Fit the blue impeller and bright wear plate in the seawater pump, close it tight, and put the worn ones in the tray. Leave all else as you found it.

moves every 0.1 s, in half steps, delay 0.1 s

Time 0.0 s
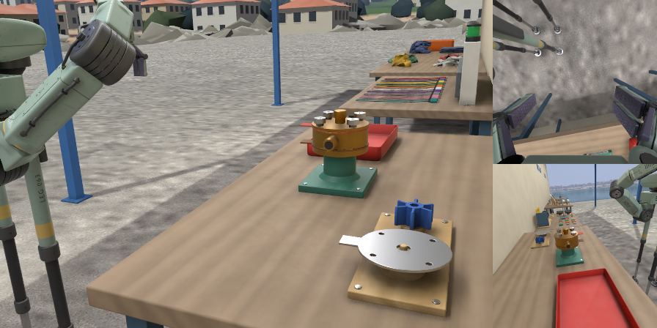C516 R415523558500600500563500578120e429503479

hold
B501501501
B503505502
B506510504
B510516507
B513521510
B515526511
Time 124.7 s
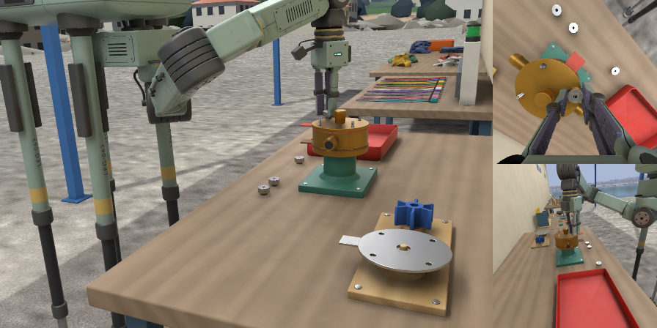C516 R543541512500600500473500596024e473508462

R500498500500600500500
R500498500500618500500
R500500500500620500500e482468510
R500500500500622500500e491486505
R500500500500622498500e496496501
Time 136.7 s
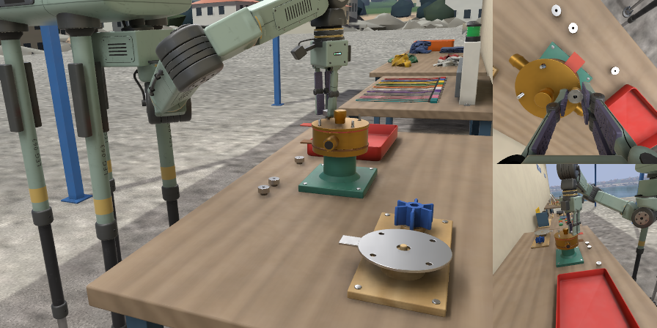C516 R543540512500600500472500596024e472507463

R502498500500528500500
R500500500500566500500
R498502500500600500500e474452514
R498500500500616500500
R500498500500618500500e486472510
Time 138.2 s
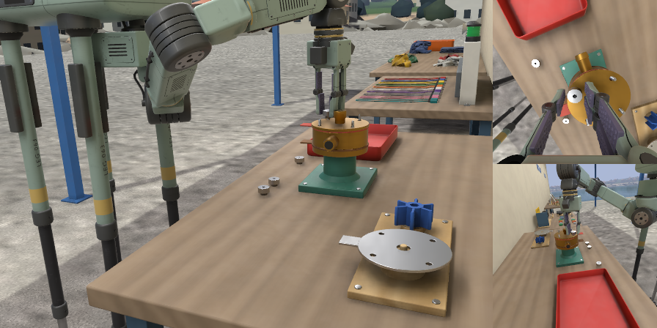C516 R543540512500600500559500420034e468498465

R500500500500620500500e502504498
R500500500500622500500e498494502
R500500500500620500500e498494502
R500500500500622500500e500502500
R500500500500624500500e500500500
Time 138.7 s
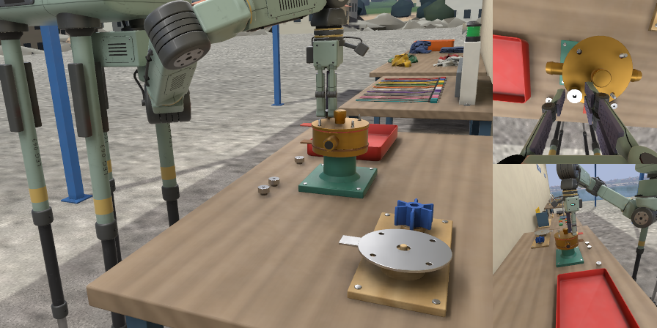C516 R543540512500600500455500411034e467497466

R500500500500620500500e500498500
R500500500500622500500e502502498
R500500500500620500500e500502500
R500500500500622500500e500498502
R500500500500616500500
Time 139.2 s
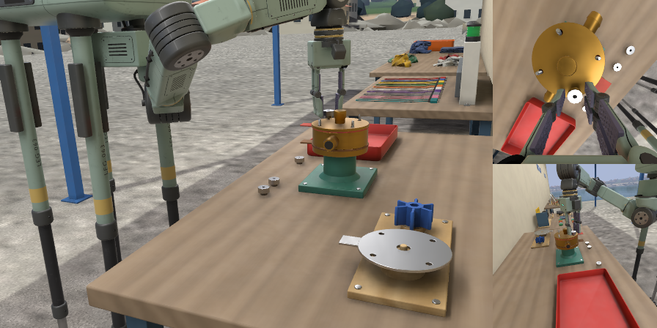C516 R543540512500600500400500501034e468497465

R500500500500570500500
R500500500500528500500
hold
hold
R500498500500488500486
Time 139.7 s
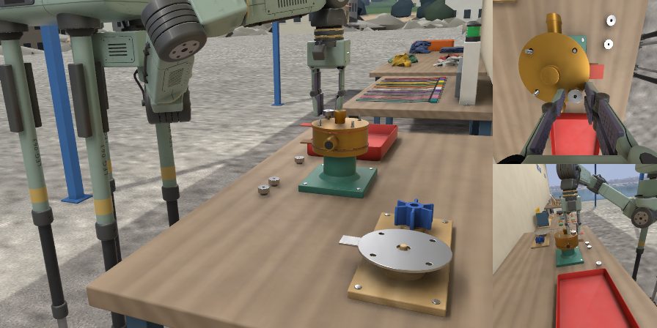C516 R543540512500600500410500543034e466493467

R500498500500470500500e509520491
R500500500500434500500
R500500500500400500500
R500500502500384500500
R500500502500380500500
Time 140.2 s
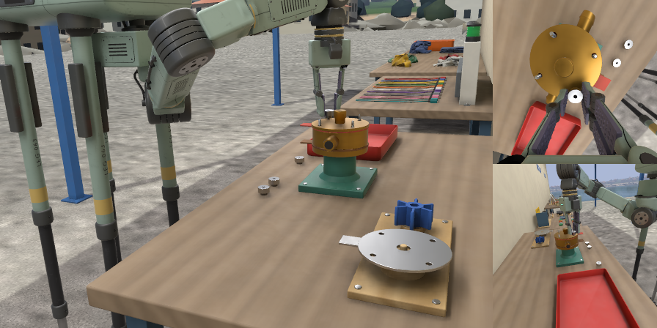C516 R543540512500600500401500489024e469500465

R498500502500378500500e515526494
R498500500500376500500e500500500
R498498500500378502500e500500500
R498498500500378502500e502502500
R498498500500378500500e496494501
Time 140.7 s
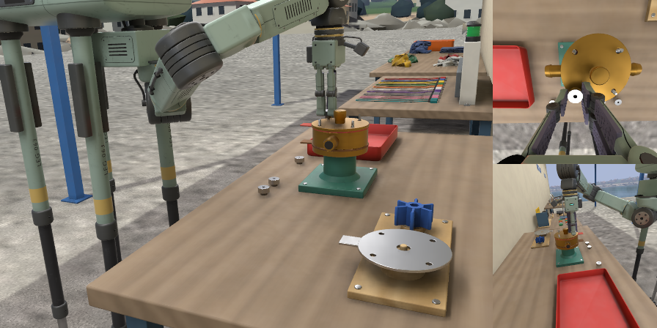C516 R543540512500600500466500406024e472506463

R498498500500380500500e500500500
R498498498500380500500e500500500
R498498498500380500500e498494502
R500496498498378500500e502500500
R500496498498378500500e500496502
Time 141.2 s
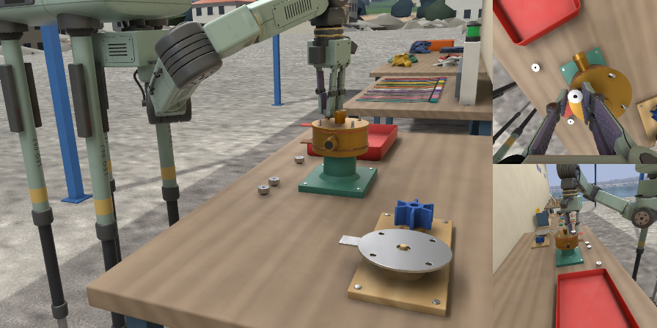C516 R543540513500600500570500428024e472505463

R500496498500380500500e498492502
R500496498500378500500e500498500
R500496498500378500500e500498500
R502496498500380500500e500496502
R502496498498378500500e500496502
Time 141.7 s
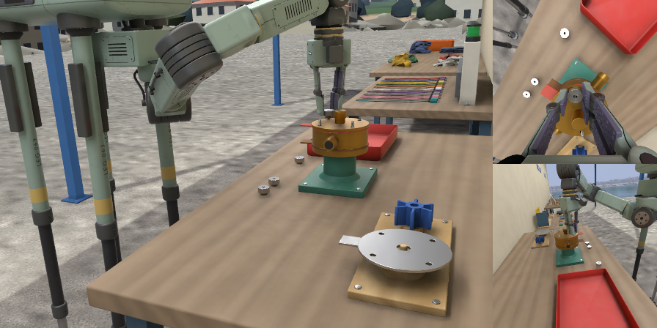C516 R543540512500600500595500531024e472506463

R502494498498380498500e500496502
R502498500500380500500e498502498
R500498500500378500500e498498500
R500500500500378500500e508514497
R500500500500388500500e504506499
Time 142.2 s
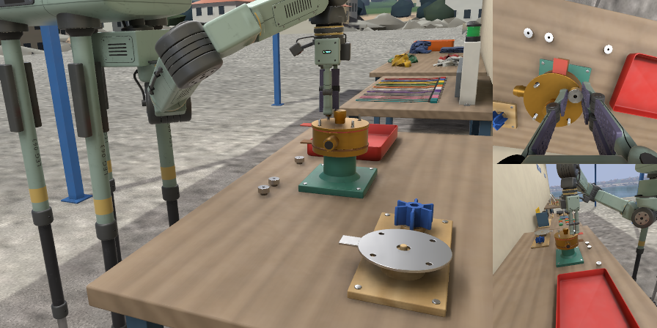C516 R543539512500600500516500599024e472505463

R502500500500426500500e498496502
R500498500
R500498500500496500500
hold
R500498500500502500500
R500482502500510500500
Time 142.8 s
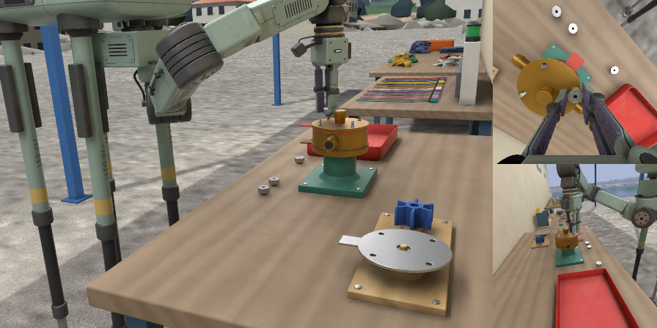C516 R543539512500600500472500596024e472506463

R495462503500524500500
R479456517500550500500
R464466529500576500500e461442517
R454498538500590500500e456454510
R452534542502592500500e466486499
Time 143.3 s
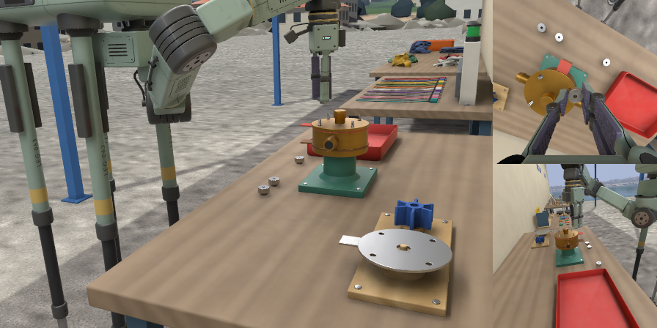C516 R539531515500600499507501600024e468497466

R454558538502594500500e480516487
R461566531502594500500e493534481
R468572526502594500500e494532483
R473576522502592500500e496532485
R477578517500592500500e500530488
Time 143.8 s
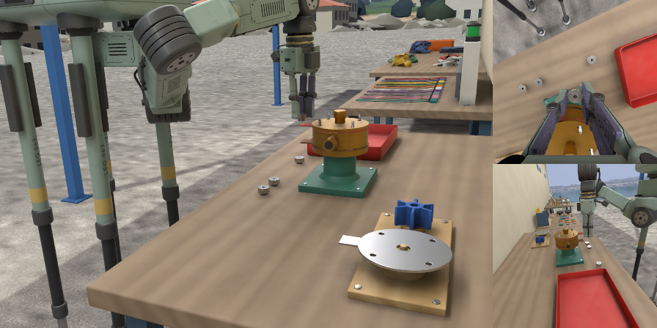C516 R528545525500600500580500561024e463499463

R482578514500592500500e502530488
R486578512500592500500e504528488
R491574509502586500500e506532489
R495562505502570500500e503522492
R498550502500552500500e501508496
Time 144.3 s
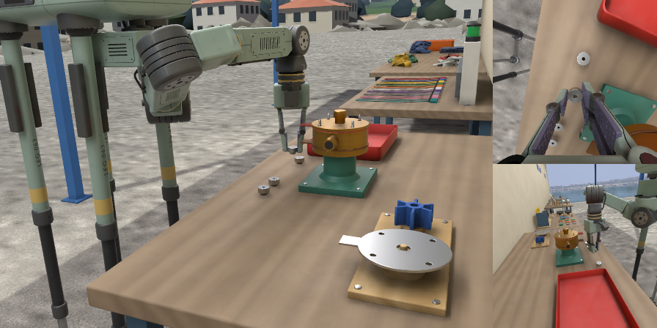C516 R523568528499600500597501475024e464508460

R498536500498530500500
R498526500
R500512500
hold
hold
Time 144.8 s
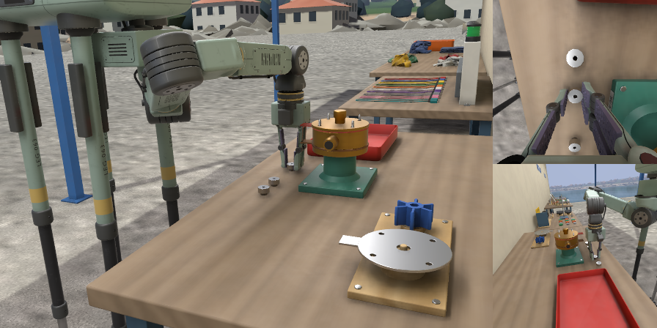C516 R523576528500600500591500458024e465509460

R500502500500500498518
hold
hold
hold
hold
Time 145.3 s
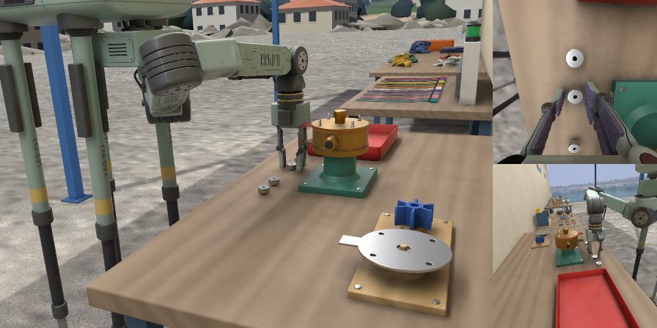C516 R523576529500600500591499458039e464509460

hold
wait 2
R500488500
R500470500
R500450498
R502432498
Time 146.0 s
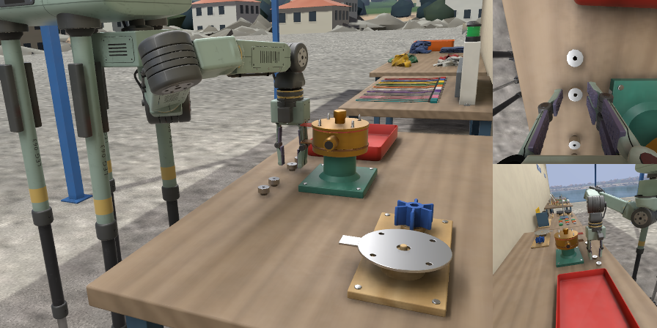C516 R523573528500600500591499458042e464508460

R505414497
R507400493
R512390486
R520390477
R529398466
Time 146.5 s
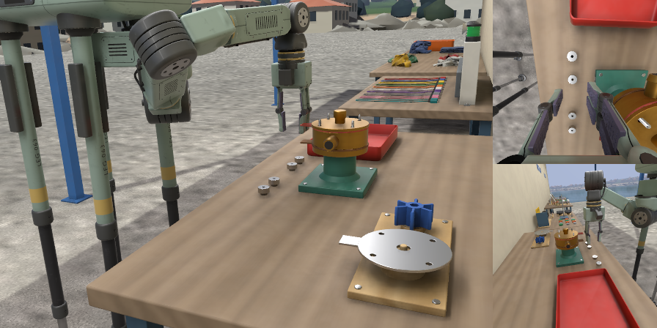C516 R524549527501600500591499458042e461500463

R541408453
R553428441
R563458426
R566488422
R561514430500500500500
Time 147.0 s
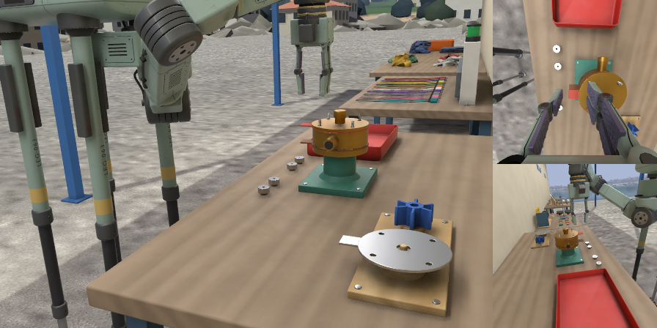C516 R536528513500600500591500458042e464495466

R548528444
R531532464
R519526480
R507514491
hold
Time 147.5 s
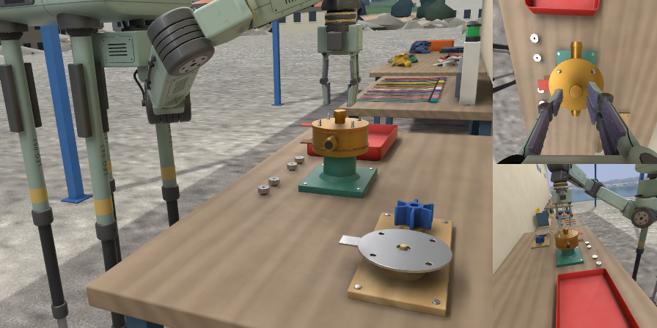C516 R547533501500600501591501458042e469500465

hold
hold
R500516500
R500532498
R500536498
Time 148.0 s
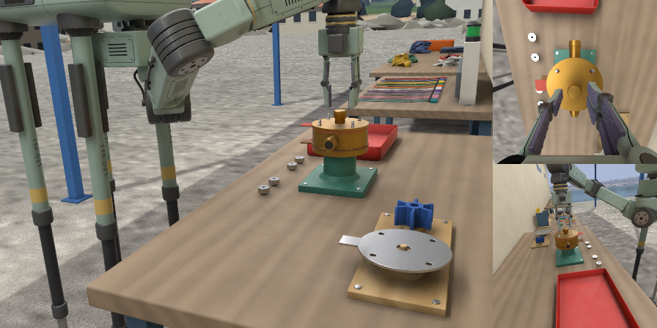C516 R547535501500600500591500458042e469501464

R498528500
R500514500
R500504500
hold
hold
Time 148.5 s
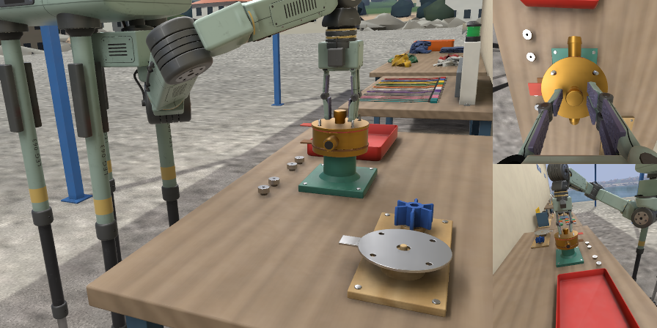C516 R547541500500600500591500458042e468503463

R500500502500500500472
hold
hold
hold
hold
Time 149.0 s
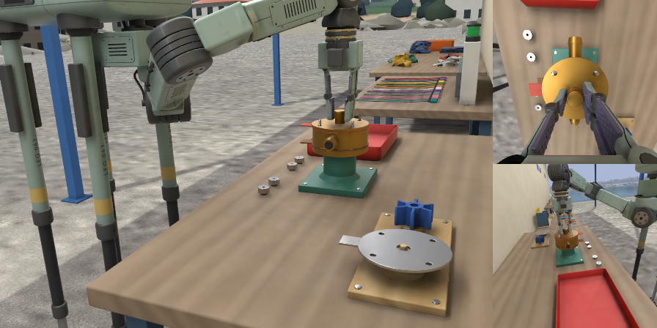C516 R547541500500600500591500458027e468503463

hold
hold
hold
R500496500
R500484500
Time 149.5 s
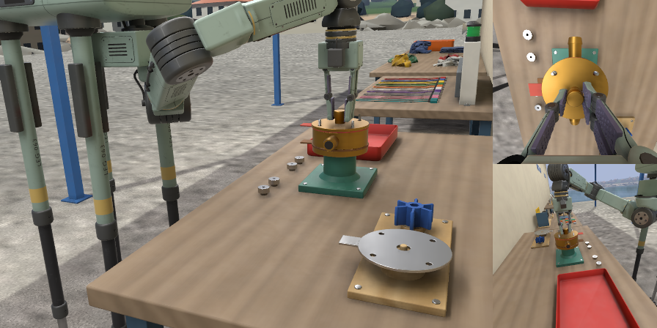C516 R547541500500600500591500458026e468503463

R500466498
R502452498
R509444495
R533442484
R561446472
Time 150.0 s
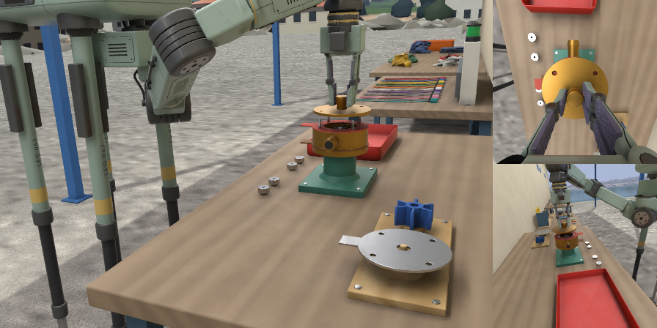C516 R548531500500600500591500458026e469500465

R584472462
R595504455
R598532453
R591552458
R578570465
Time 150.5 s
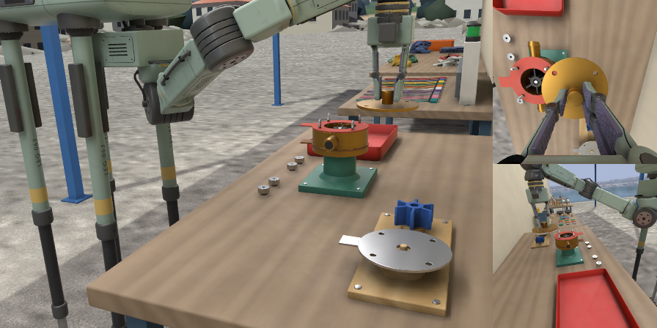C516 R572531489499600501591501458026e487499472

R569584467
R557596472
R544602478
R528598486
R517592492
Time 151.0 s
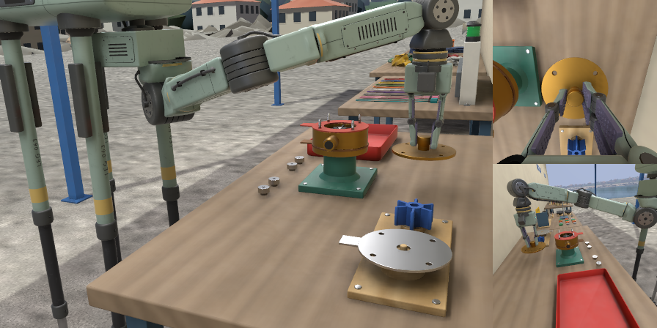C516 R587555482500600500591500458026e499511474

R508578497
R504560499
R500540500
R500524500
R500510500
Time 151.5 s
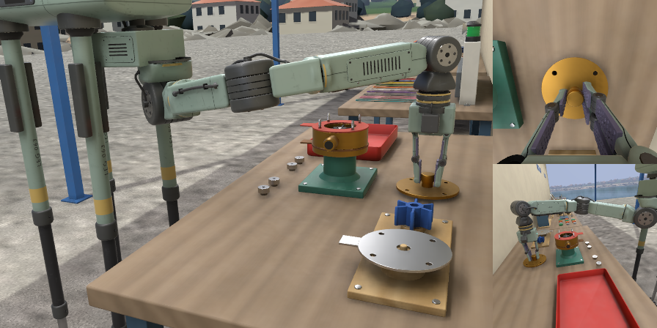C516 R589573481500600500591500458026e499521472

hold
hold
R500496500
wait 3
R500500500500500500519
R498502500
hold
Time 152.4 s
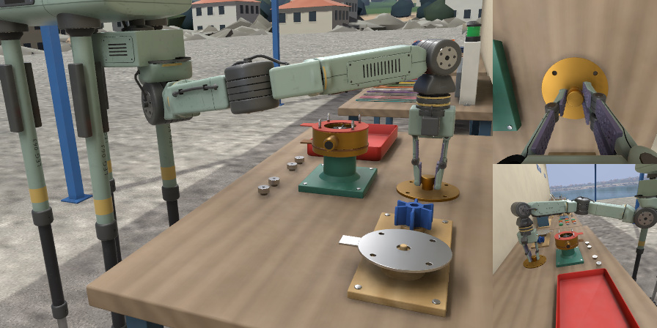C516 R589574481500600500591500458028e499522472

hold
hold
hold
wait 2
R500494500
R500476500
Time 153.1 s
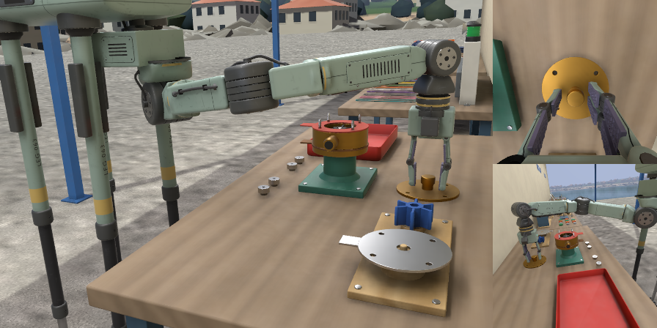C516 R589574481500600500591500458046e499522472

R500458502500502500500
R500448502500510500500
R493438505500522500500
R479420509500538500500
R463406517500550500500
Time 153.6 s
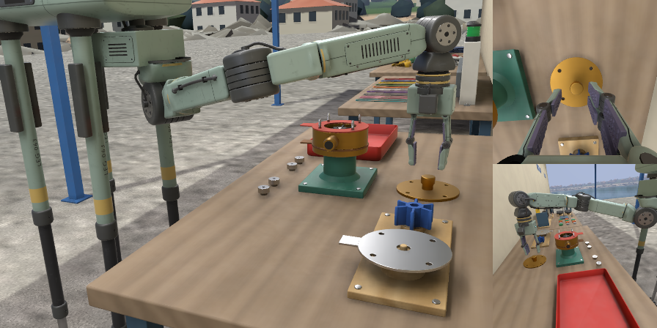C516 R587559482500600500583500444046e498514473

R448404525500556500500
R433414531500556500500
R420422537502558502500
R411432542502558502500
R407444543502558502500
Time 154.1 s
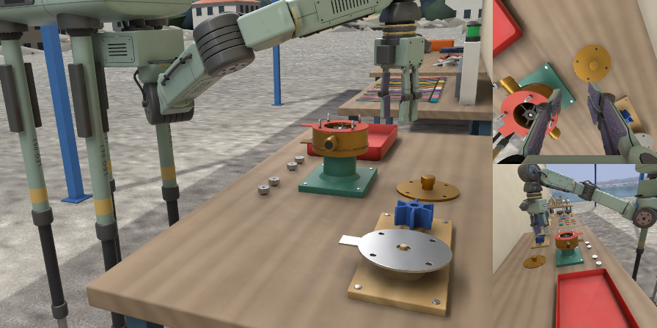C516 R569536490501600499543499410046e483499470

R405456545502556502500
R400468548502558502500e425476485
R396478552502558502500e426490483
R396494550502558502500e421490487
R402514547502554502500e432504484
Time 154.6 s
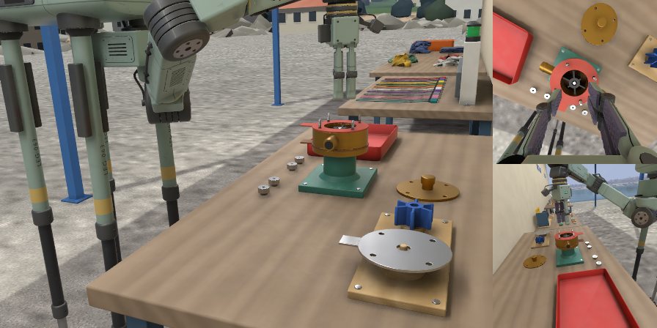C516 R545528502501600499497499400046e467493468

R420536539502548502500e446518480
R444548526502540502500e458516486
R470548514502532502500e473516488
R487538506502522500500e493522489
R496522501
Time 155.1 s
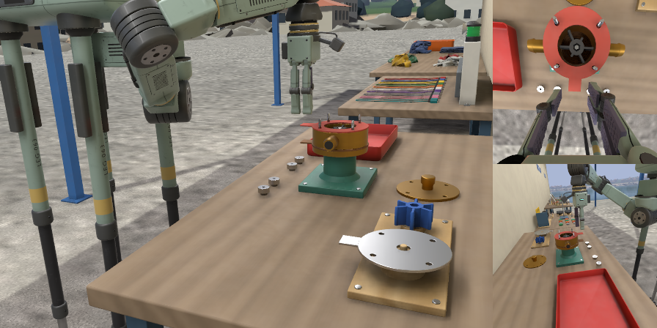C516 R529538509500600499460499408046e453495464

hold
hold
R500512500
R502526500
R502528500
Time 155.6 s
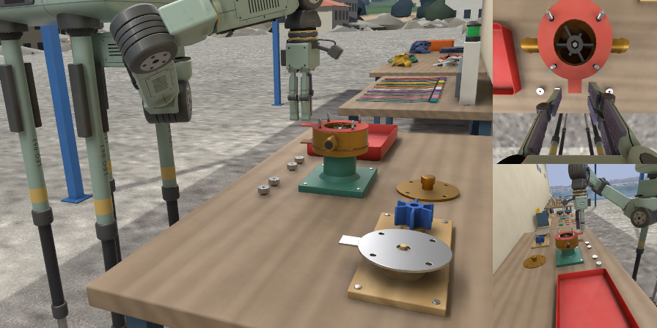C516 R528542509500600500458500409046e453498463

R500520500
R498512500
R500504500
hold
hold
R500500500500500500467
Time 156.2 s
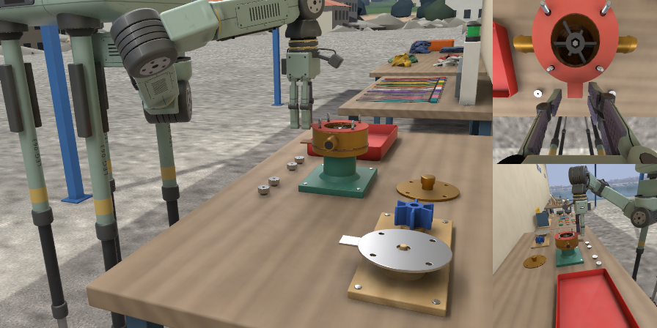C516 R529545509500600500458500409046e453499462

hold
hold
hold
hold
hold
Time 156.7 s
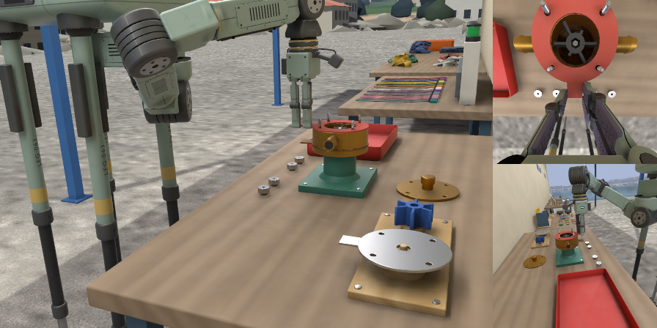C516 R529545509500600500458500409026e453499462

hold
hold
R500496500
R500482500
R500466500
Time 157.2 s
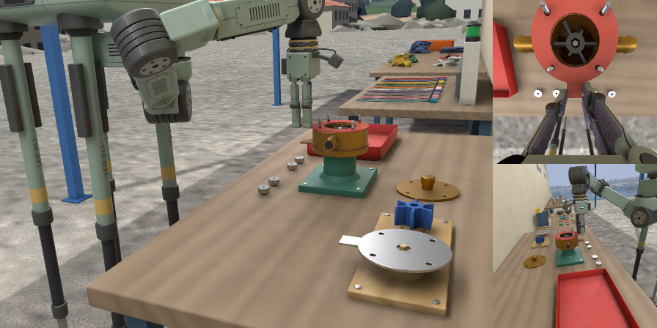C516 R529545509500600500458500409025e453499462

R500456500
R507454495
R528452474
R554452449
R575470430500490502500
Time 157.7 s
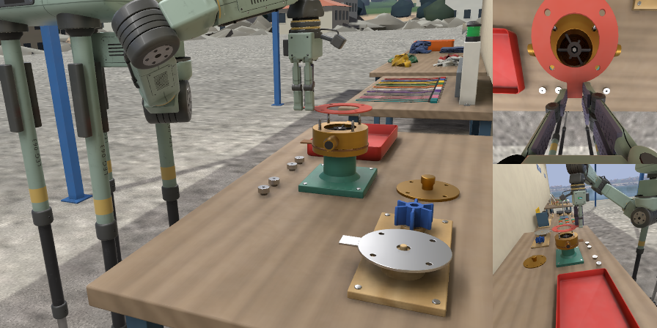C516 R531534507500600500458500409025e455495464

R587490417500476500500
R591512416498452498500
R591524416498430498500
R589538416498418498500
R587548417498416498500
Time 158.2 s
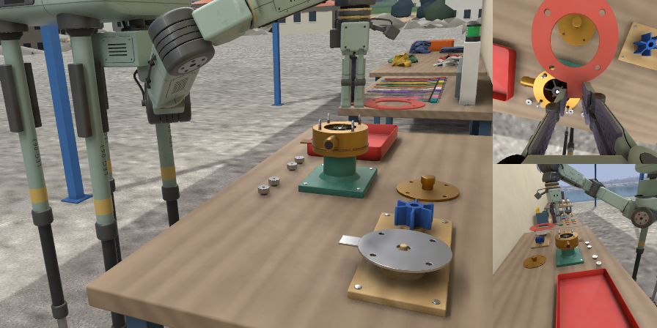C516 R555533484499600501496501400025e475503465

R584560421498414498500e559532510
R579570428496414497500e553526514
R568582437497416495500e545540508
R556592445499420496500e540552504
R540592461498430498500
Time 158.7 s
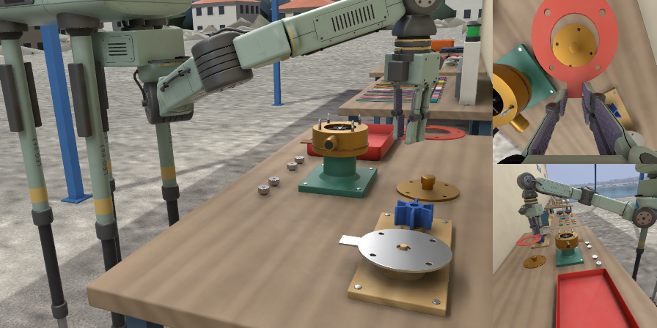C516 R576551466499600501567501426025e490514468

R525584479498440498500
R511566492498460498500
R505552497500476498500
R500542500
R500538500
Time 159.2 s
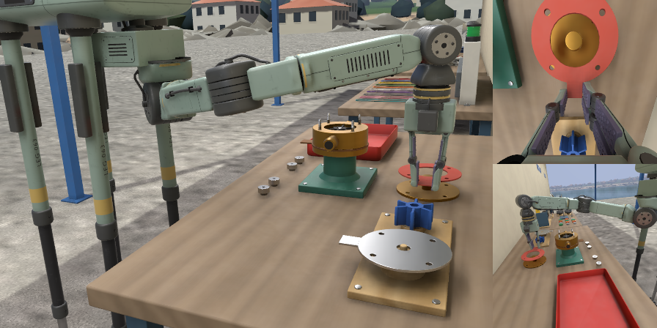C516 R580568461500600500590500457025e491522467

R500534500500500500500
R500528500
R500518500
hold
hold
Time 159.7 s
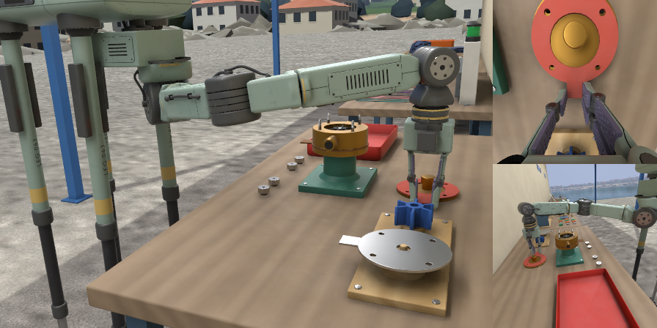C516 R580576461500600500591500458025e491526466

hold
R500500502500500500540
R500500500500500500540
R500500500500500500540
R500500500500500500540
R500500500500500500540
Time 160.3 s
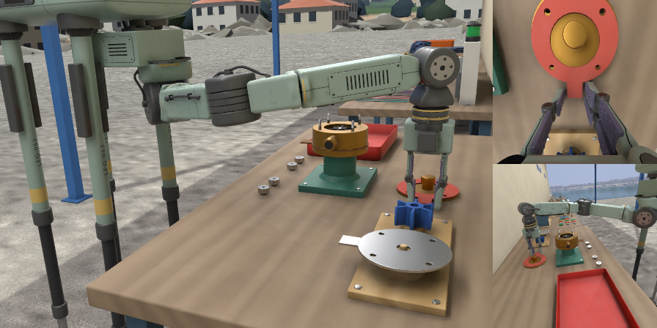C516 R580576461500600500591500458039e491526466

R500500500500500500540
R500500500500500500540
R500500500500500500540
R500500500500500500540
R500500500500500500538
